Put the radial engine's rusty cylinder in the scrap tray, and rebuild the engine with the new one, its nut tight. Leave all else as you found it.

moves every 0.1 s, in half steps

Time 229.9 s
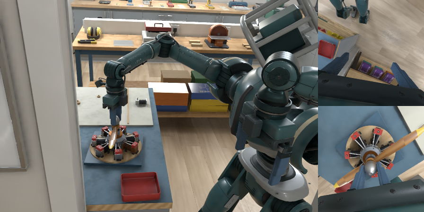C528 R465651495501600500527500596029e510590555 L558599375499600500535500406110e627562348

R498500499500388500500
R498500499498388501500e500500500
R498500499498386499500
R499500496499386498500
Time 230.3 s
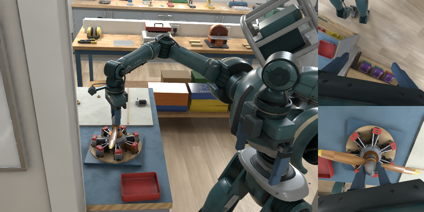C528 R465651496501600501446500584029e509591555 L558599375499600500535500406110e627562348

R499500496498388501500
R499500496498388499500
R499500496498386499500e501504502
R499500496498386499500
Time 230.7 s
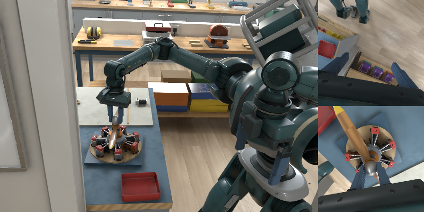C528 R465651496500600501401500515029e509593555 L558599375499600500535500406110e627562348

R501500496498386499500
R501500496498386499500
R501500496498386499500e501502502
R501500496499388498500
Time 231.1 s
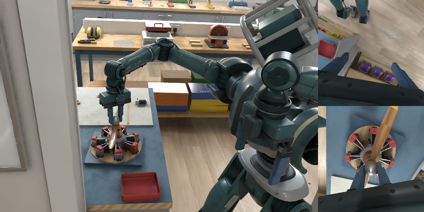C528 R465651496499600501424500435029e509594556 L558599375499600500535500406110e627562348

R503500495499388498500
R503500495499386498500
R503500495499386498500
R503500497499386498500e500500500
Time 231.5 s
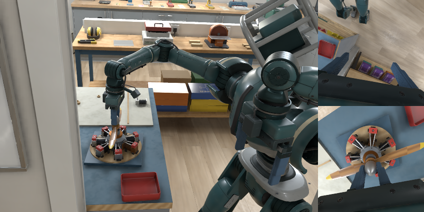C528 R465651496498600500498500400029e509596556 L558599375499600500535500406110e627562348

R503500497499386498500
R503500497499390498500
R503500497499424498500
hold
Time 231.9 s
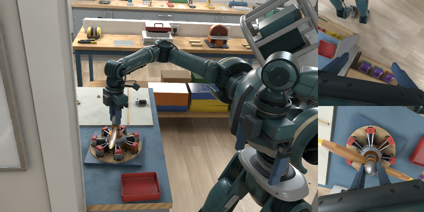C528 R465651495499600499566500424029e509597556 L558599375499600500535500406110e627562348

R502500499499494498500
hold
hold
R502500499499500498515
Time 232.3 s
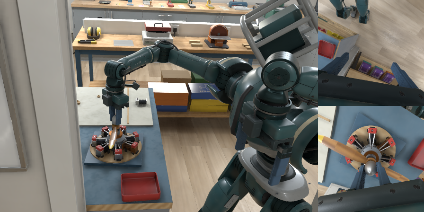C528 R465651495499600499568500426029e509597556 L558599375499600500535500406110e627562348

R502500499499500498507
hold
hold
R500500500500504500500
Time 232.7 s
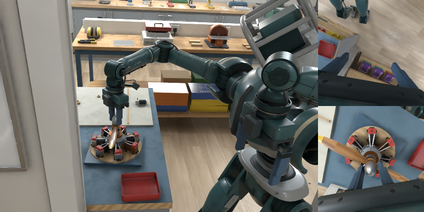C528 R465651495500600499568500426036e509597556 L558599375499600500535500406110e627562348

R500500500500538500500
R500500500502584499500e499494496
R500500500502608499500
R499500498500612500500
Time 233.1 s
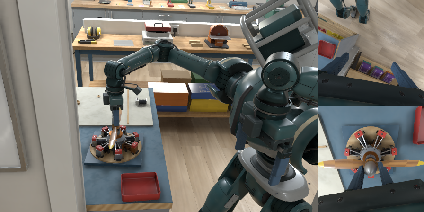C528 R465651495500600500512500401036e509596556 L558599375499600500535501406110e627562348

R500500500500612500500e502490499
R500500500500614500500
R500498500500614500500
R501500502500612500500
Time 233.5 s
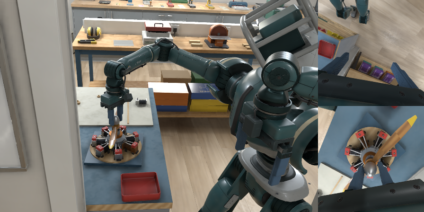C528 R465651495500600500433500425036e509595556 L558599375499600500535501406110e627562348

R501500502502612499500
R500500500502614499500e498490494
R500500500500614500500
R500500500501612502500
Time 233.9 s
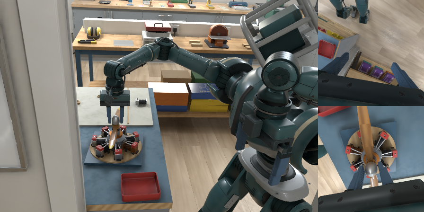C528 R465651495500600500400500501036e509593555 L558599375499600500535500406110e627562348

R500500500500612500500
R500500500500614500500e502490499
R500500500500614500500
R500498500502612499500
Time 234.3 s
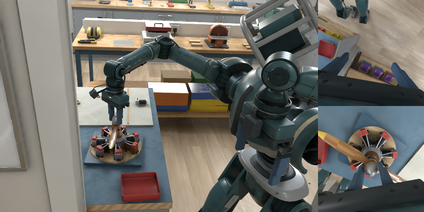C528 R465651495500600500435500576036e509592555 L558599375499600500535500406110e627562348

R500500500502612499500
R500500500500614500500e502490499
R502500499500614500500
R500500500500612500500
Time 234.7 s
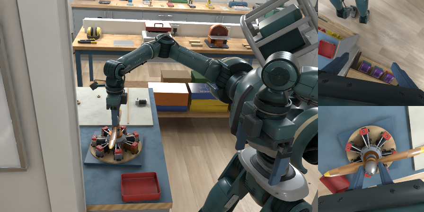C528 R465651495501600500514500599036e509591555 L558599375499600500535500406110e627562348

R500500500502612499500
R500500500502614499500e501488496
R500500500500614500500
R500500500500610500464
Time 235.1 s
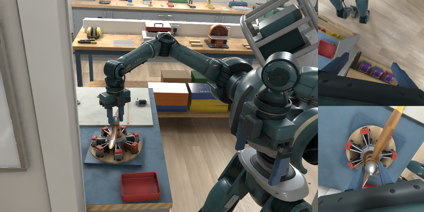C528 R465651495500600499584500555036e510589555 L558599375499600500535501406110e627562348

R500500500500574500500
R499500498500530500500
hold
R500500500500496500500
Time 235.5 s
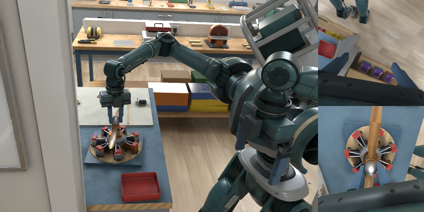C528 R465651495500600499594500534029e510589555 L558599375499600500535500406110e627562348

R500500500500460500500
R500500500500416500500
R500498500500394500500e500502500
R500498500500388500500
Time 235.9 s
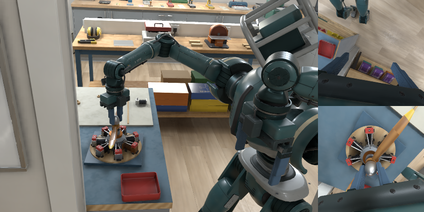C528 R465651495501600500557500582029e510590555 L558599375499600500535500406110e627562348

R499498498498388501500
R499498498498388501500
R499498498498386501500e498504499
R499500498498386501500
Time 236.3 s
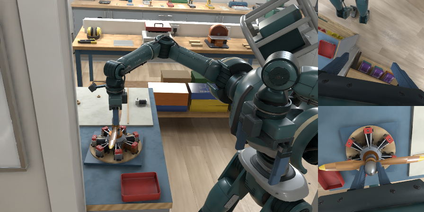C528 R465651496501600501475499597029e509591555 L558599375499600500535500406110e627562348

R499500498498388501500
R499500496498388501500
R499500496498386499500e500502500
R499500496498386499500
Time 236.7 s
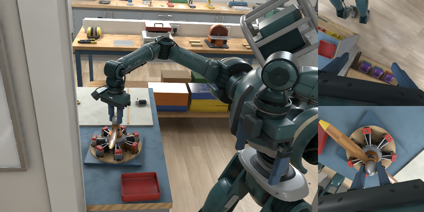C528 R465651496500600501411499546029e509592555 L558599375499600500535500406110e627562348

R499500496498386499500
R499498496498386499500
R501498496498388499500e501502502
R501498496499388498500
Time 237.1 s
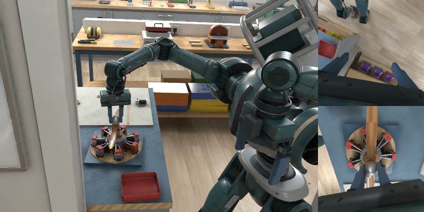C528 R465651496499600501407499464029e509594556 L558599375499600500535500406110e627562348

R501498496499386498500
R501498496499386498500
R501498496499386498500e500500500
R503500495499386498500
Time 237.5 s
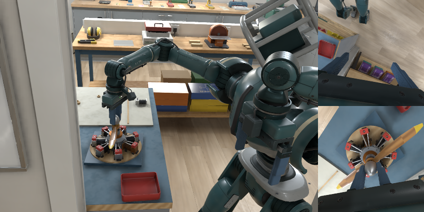C528 R465651496498600500466500406029e509595556 L558599375499600500535500406110e627562348

R503500495499388498500
R503500497499388498500
R503500497499386498500
R503500497501388498500e499498498
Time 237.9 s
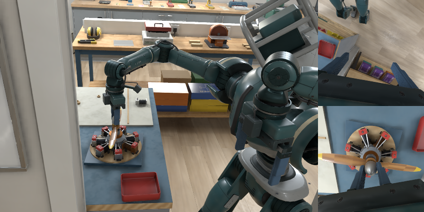C528 R465651495499600499548500412029e509597557 L558599375499600500535500406110e627562348

R501500498500424500500
R501500498500470500500
hold
hold
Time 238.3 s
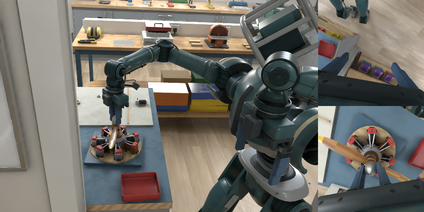C528 R465651495499600499567500426029e509596556 L558599375499600500535500406110e627562348

R501500498500500500515
R501500498500500500507
hold
hold
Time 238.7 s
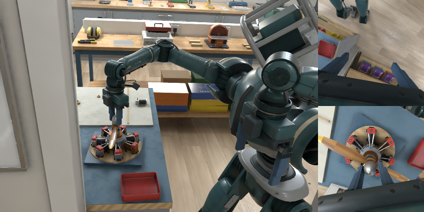C528 R465651495499600499567500426036e509596556 L558599375499600500535500406110e627562348

R501500502500518500500
R501500502500562500500
R500500500500598500500
R500500500500610500500
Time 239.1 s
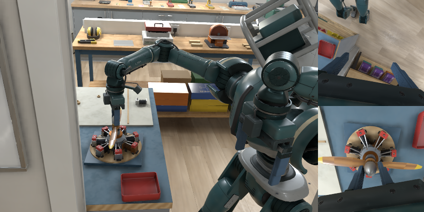C528 R465651495499600500522500402036e509596556 L558599375499600500535500406110e627562348

R500500500500612500500e499492496
R500500500499612498500
R500498500499614498500
R501500502502614499500
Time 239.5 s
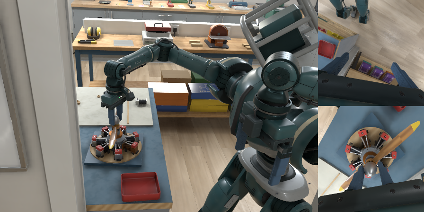C528 R465651495500600500441500419036e509595556 L558599375499600500535500406110e627562348

R500500500502612499500e501488498
R500500500500612500500
R500500500501614502500
R501500502500614500500
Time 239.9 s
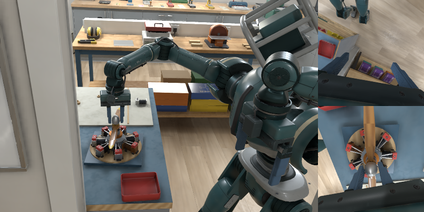C528 R465651495500600501400500491036e509593555 L558599375499600500535500406110e627562348

R500500500500612500500
R500500500500612500500e501488498
R500500500500612500500
R500498500500614500500
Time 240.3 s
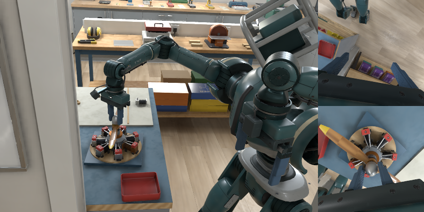C528 R465651495501600500427500568036e509592555 L558599375499600500535500406110e627562348

R500500500502614499500
R500500500502612499500
R500500500500612500500
R500500500500612500500e501488498
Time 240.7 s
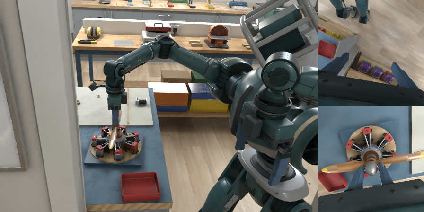C528 R465651495501600500503500600036e509592555 L558599375499600500535500406110e627562348

R500500500502612499500
R499500498502614499500
R500500500500614500500
R500500500501612502500
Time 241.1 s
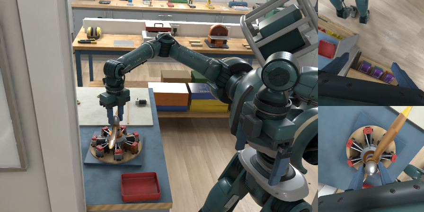C528 R465651495500600499577500563036e510590555 L558599375499600500535500406110e627562348

R500500500500594500464e501490498
R500500500500552500500
hold
R500500500500502500500
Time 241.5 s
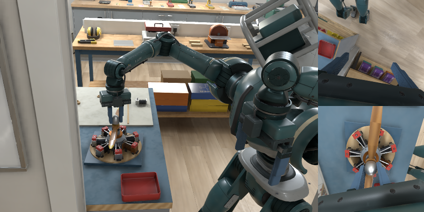C528 R465651495500600499594500534029e510588555 L558599375499600500535500406110e627562348

R500500500500482500500
R500500500500438500500
R500500500500402500500
R500500500500390500500
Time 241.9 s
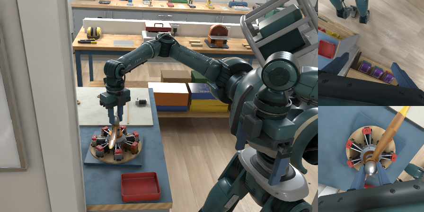C528 R465651495501600500565500576029e510590555 L558599375499600500535500406110e627562348

R500500500500388500500e497502497
R499500498500386500500
R499500498500386500500
R499500498500388500500
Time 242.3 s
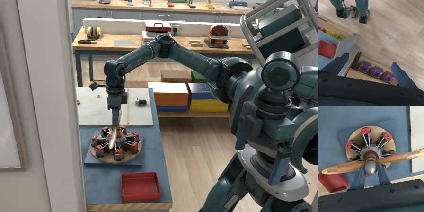C528 R465651496501600500486500599029e509591555 L558599375499600500535500406110e627562348

R499500498498388501500
R499500498498386499500e500502500
R499500496499386498500
R499500496498386501500
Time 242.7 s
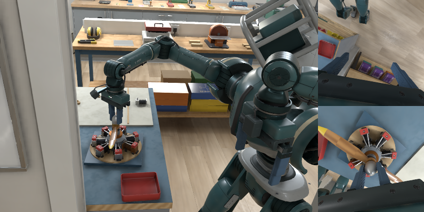C528 R465651496500600501416499555029e509592555 L558599375499600500535500406110e627562348

R499500496498386499500
R499500496498388499500
R501500496498388499500e501502502
R501500496498386499500
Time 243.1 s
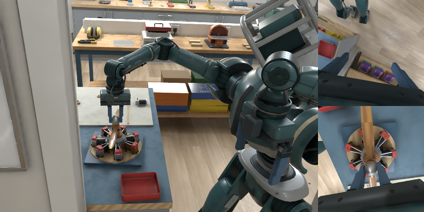C528 R465651496499600501404500474029e509594556 L558599375499600500535500406110e627562348

R501500496499386498500
R501500496499386498500
R501500496499386498500e500502500
R503500495499388498500
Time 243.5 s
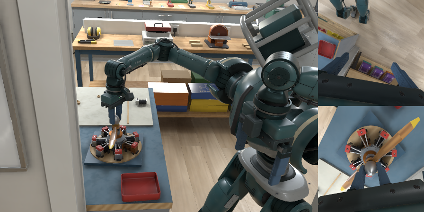C528 R465651496498600501456500410029e509595556 L558599375499600500535500406110e627562348

R503500495499388498500
R503500495499386498500
R503498497499386498500e497502497
R501496498499386498500
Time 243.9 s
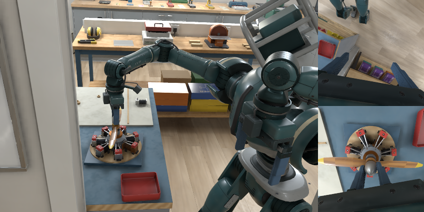C528 R465650495499600500539500408029e509596556 L558599375499600500535500406110e627562348

R501494498500404500500
R501496498500448500500
hold
R502500499
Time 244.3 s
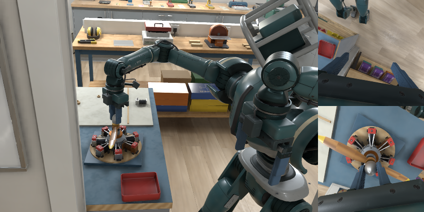C528 R465650495499600500567500426029e509596556 L558599375499600500535500406110e627562348

hold
R502494499
R502480499
R505464511500502500500
R513452538500508500500
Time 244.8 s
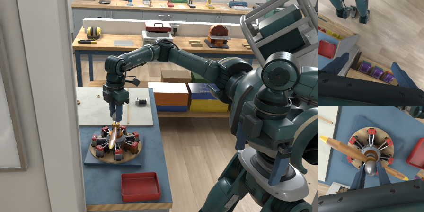C528 R466646496499600500567500425029e509595557 L558599375499600500535501406110e627562348

R525456570500516500500
R536484596500522500500
R545514610499526498500
R546530614499528498500
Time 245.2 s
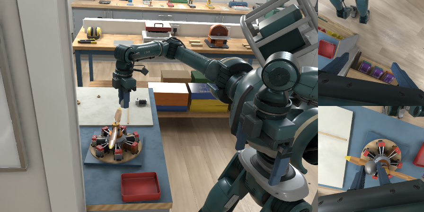C528 R473642515499600499554500416029e521598572 L558599375499600500535501406110e627562348

R545536612502528499500
R543540610502528499500
R541550605502528499500
R538568593500528500500
